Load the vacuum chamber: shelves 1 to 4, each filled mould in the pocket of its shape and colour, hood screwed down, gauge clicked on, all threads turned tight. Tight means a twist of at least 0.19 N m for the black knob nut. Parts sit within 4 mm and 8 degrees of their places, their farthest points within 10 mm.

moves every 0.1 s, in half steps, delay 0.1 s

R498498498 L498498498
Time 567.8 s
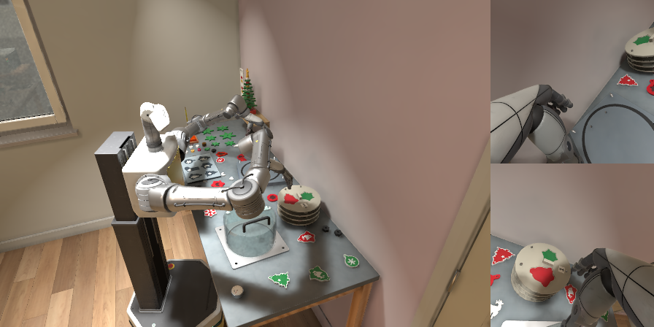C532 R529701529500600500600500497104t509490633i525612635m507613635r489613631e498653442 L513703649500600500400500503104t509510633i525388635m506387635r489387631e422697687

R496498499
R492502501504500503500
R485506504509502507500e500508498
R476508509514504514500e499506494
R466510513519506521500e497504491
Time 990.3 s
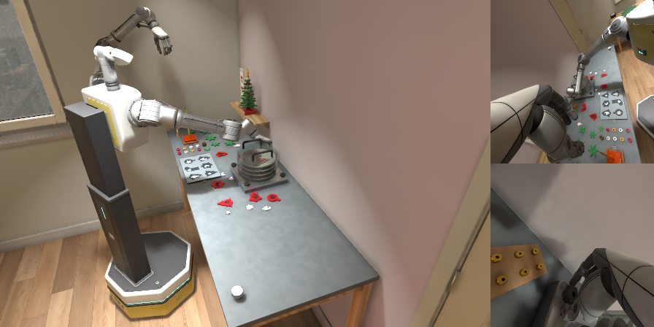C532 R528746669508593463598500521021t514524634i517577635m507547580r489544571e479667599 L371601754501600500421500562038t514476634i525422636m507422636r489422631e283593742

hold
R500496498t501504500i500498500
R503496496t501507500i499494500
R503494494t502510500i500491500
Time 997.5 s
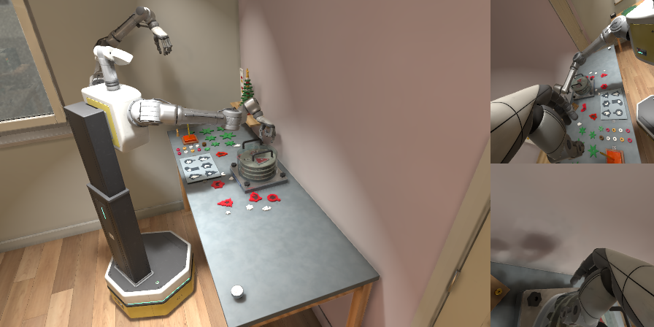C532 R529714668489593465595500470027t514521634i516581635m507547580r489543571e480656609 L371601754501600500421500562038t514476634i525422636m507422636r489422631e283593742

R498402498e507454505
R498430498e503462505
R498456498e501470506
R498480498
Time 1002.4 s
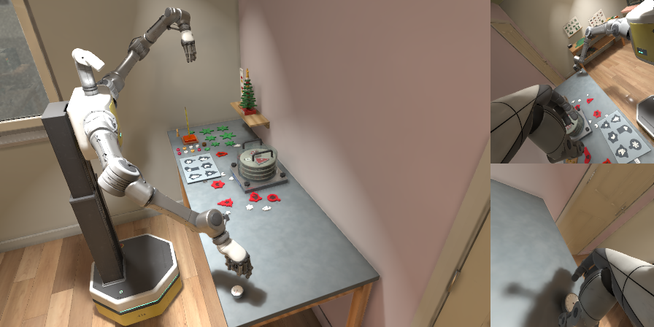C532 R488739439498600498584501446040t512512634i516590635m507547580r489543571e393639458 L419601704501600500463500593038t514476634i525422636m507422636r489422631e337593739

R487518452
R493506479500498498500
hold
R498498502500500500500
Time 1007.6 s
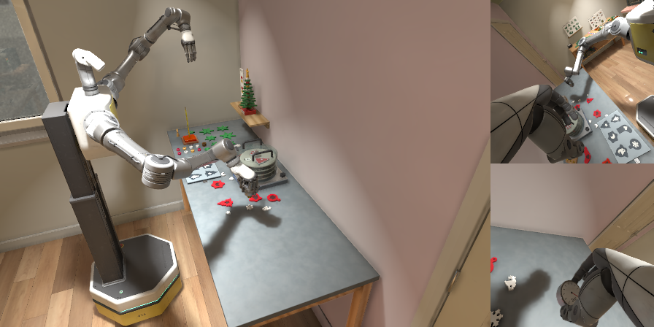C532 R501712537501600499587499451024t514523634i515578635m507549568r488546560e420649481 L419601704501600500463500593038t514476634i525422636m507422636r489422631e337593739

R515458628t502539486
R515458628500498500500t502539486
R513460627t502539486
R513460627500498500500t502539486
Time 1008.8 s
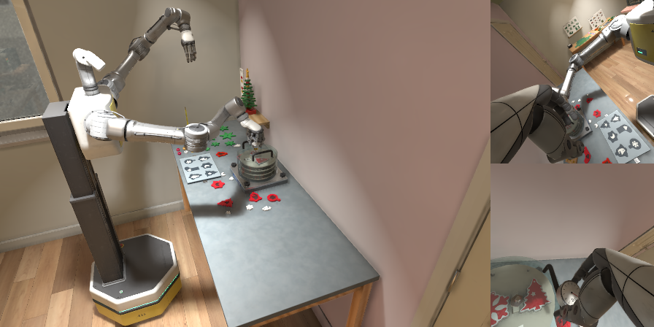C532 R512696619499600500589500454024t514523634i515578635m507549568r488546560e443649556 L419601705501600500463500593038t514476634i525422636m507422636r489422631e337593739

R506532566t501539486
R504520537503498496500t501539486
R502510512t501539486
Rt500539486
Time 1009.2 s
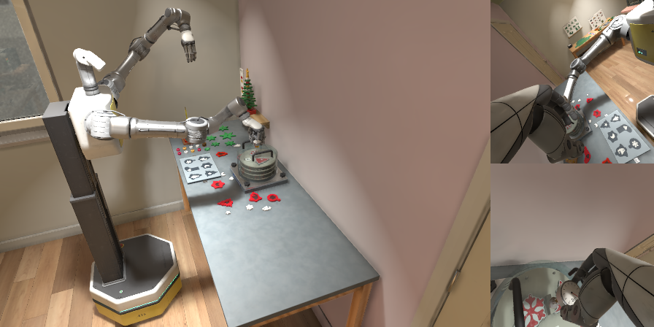C532 R513701632500600499589499455024t514523634i515578635m507549568r488546560e441650567 L419601705501600500463500593038t514476634i525422636m507422636r489422631e337593739

Rt500539486
Rt500539486
Rt500539486
Rt500539486
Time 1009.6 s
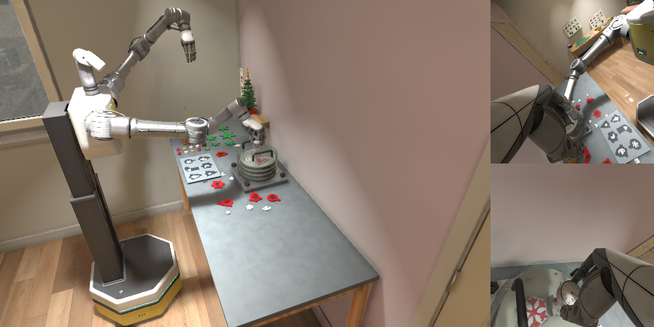C532 R514701632501600500589499455024t514523634i515578635m507549568r488546560e440651567 L419601704501600500463500593038t514476634i525422636m507422636r489422631e337593739

Rt500539486
R499498492t500539486
Rt500539486
Rt500539486
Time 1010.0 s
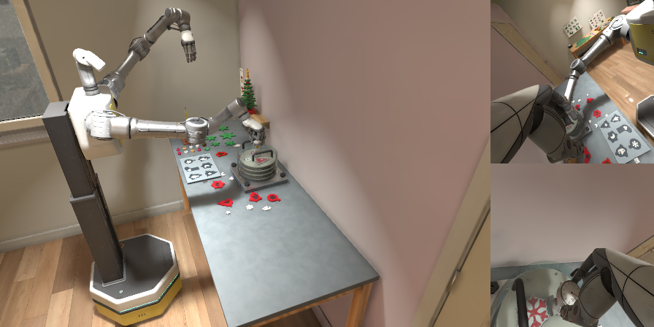C532 R514702632501600500589499455024t514523634i515578635m507549568r488546560e441651567 L419601705501600500463500593038t514476634i525422636m507422636r489422631e337593739

R496498497t499539486
Rt499539486
R496500497t499539486
R494506497t499539486
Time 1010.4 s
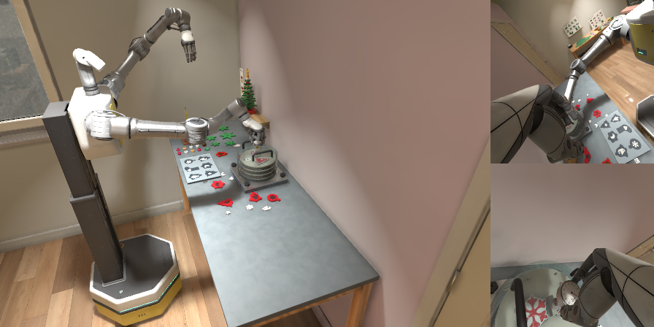C532 R514702632501600500589499455024t514523634i515578635m507549568r488546560e441651567 L419601705501600500463500593038t514476634i525422636m507422636r489422631e337593739

R494512497t499539486
R494514499t499539486
R494510499t499539486
R494504499t499539486
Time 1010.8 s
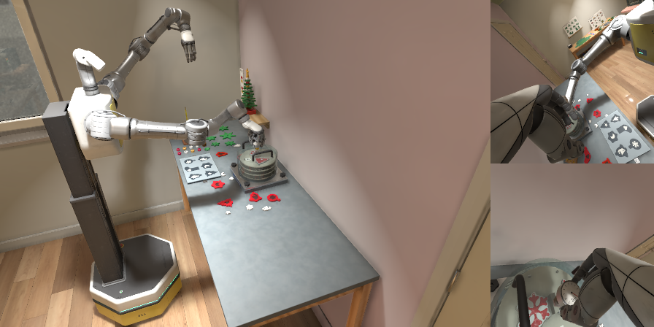C532 R513705632501600500589499455024t514523634i515578635m507549568r488546560e440653567 L419601705501600500463500593038t514476634i525422636m507422636r489422631e337593739

R496500497t499539486
Rt499539486
Rt498539486
Rt498539486
R499502496t498539486
R499508496t498539486
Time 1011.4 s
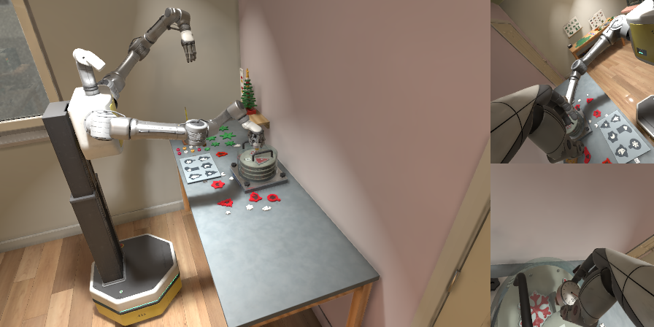C532 R513705632501600500589499455024t514523634i515578635m507549568r488546560e440653567 L419601705501600500463500593038t514476634i525422636m507422636r489422631e337593739

R499510496500500502500t498539486
R497510495t498539485i508457482
R496510497t498539486
R496510497t498538486
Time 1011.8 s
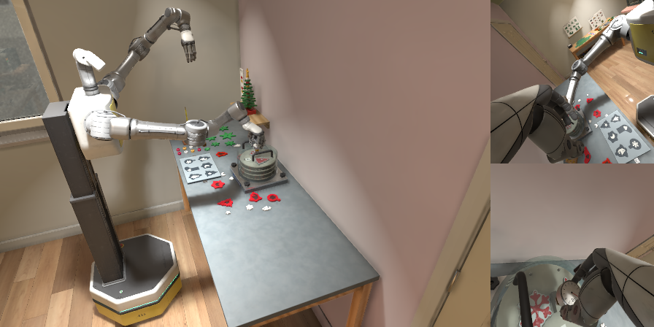C532 R513707632500600499589500455024t514523634i515578635m507549568r488546560e440654568 L419601704501600500463500593038t514476634i525422636m507422636r489422631e337593739

R496508497t497539486
R496506497t498539485
R496506497t498539485i507456481
R496506497t497539485
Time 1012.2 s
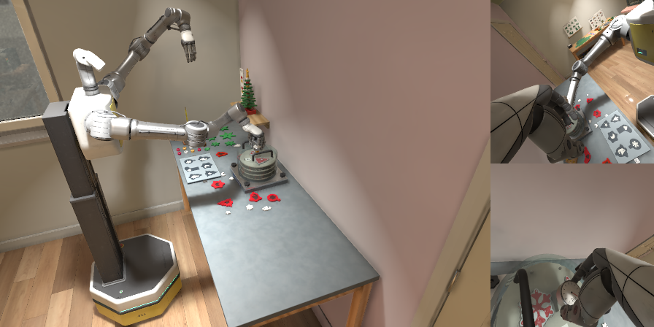C532 R513709632500600499589500455024t514523634i516578635m507549568r488546560e439655568 L419601705501600500463500593038t514476634i525422636m507422636r489422631e337593739

R496510497t498541484i507454480
R496512499t498541484
R496514499t498541484
R496516499t498541484i506453479
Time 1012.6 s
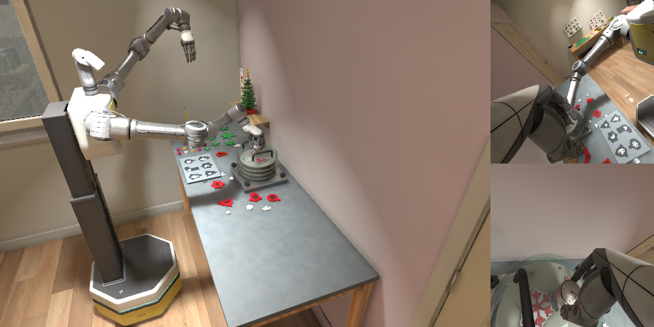C532 R513709632501600500589499455024t514524633i517579635m507549568r488546560e439655568 L418601704501600500463500593038t514476634i525422636m507422636r489422631e337593739

R498520500t498541484
R498522498t498540484
R496524497t504541484i506454480
R498526500t504541484
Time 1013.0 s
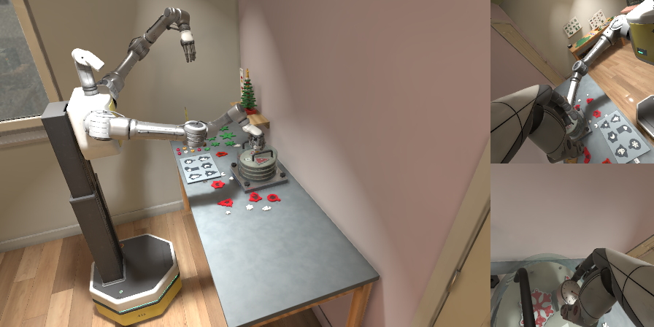C532 R513710632501600500589499455023t514524633i517579635m507549568r488546560e439656569 L418601704501600500463501593038t514476634i525422636m507422636r489422631e338593739

R498528500t504541484
R498530498t504541484
R498532498t504540484
R498534498t504540484
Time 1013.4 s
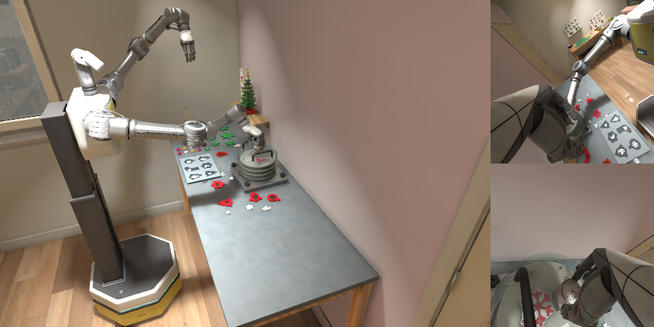C532 R513710632501600500589499455023t514525633i517580635m507549568r488546560e439656569 L418601704501600500463501593038t514476634i525422636m507422636r489422631e338593739

Rt504540484
Rt504540485
R502502498t504540485
Rt504540485
Rt504540484
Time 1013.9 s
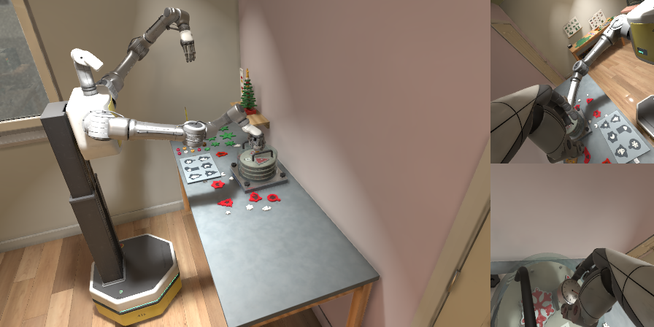C532 R513710632500600499589500455023t514525633i517580635m507549568r488546560e439656569 L418601704501600500463500593038t514476634i525422636m507422636r489422631e338593739

Rt504541484
R498506498500500498500t504541484
Rt504541484
R498506498t504541484
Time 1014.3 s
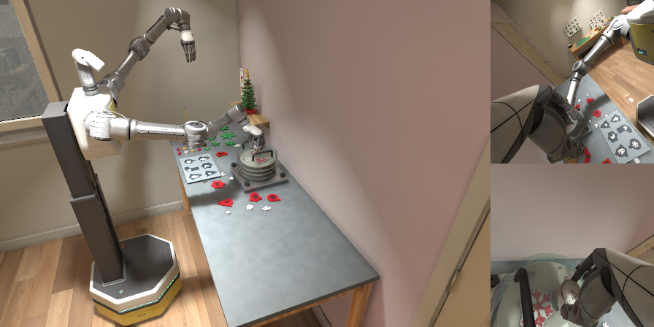C532 R513710632500600500589499455023t514524633i517579635m507549568r488546560e439656569 L418601704501600500463500593038t514476634i525422636m507422636r489422631e338593739

Rt504541484
Rt504541484
R498504500t504541484
R498502500t504541484
R498498500t504541484i506453480
Rt504541484
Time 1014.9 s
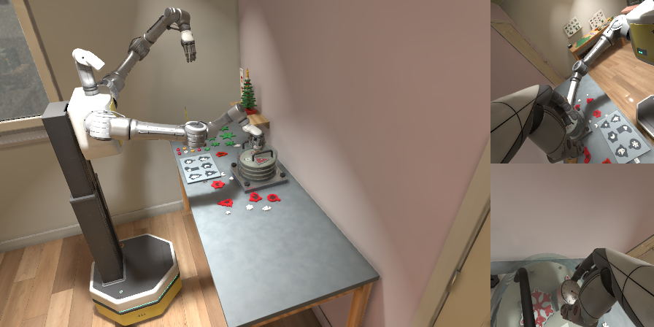C532 R513709632500600499589499455023t514525633i517580635m507549568r488546560e439656568 L418601704501600500463500593038t514476634i525422636m507422636r489422631e337593739

R498498498t504541484
Rt504541484
Rt504541484
Rt504541484
Rt502526493i503470492
Rt500505499i500495499
R498496498t500499500i500501500
hold
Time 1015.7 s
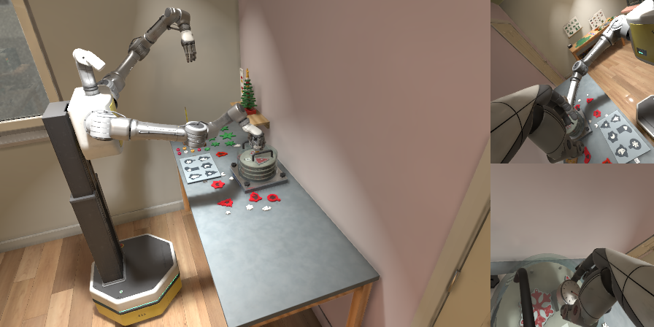C532 R513709632501600500589499455025t514523633i517580635m507549568r488546560e439656568 L419601705501600500463500593038t514476634i525422636m507422636r489422631e337593739

Ri501500500
Rt500500499i501500500
R496498497t499497500i500503500
Rt498490500i499509500m500499505r500498504
Rt498489500i499510500m500498508r501497507
